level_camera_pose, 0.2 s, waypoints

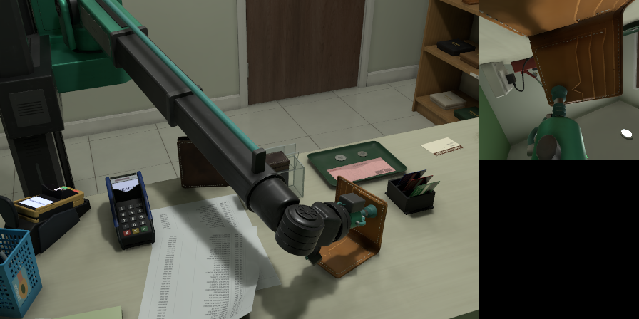R 228 607 780, 76 28 59, -61 0 79, 0. Camera 696, -2 53 85, 100 3 0
R557652445576528559439500579000

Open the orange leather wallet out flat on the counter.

R560652447
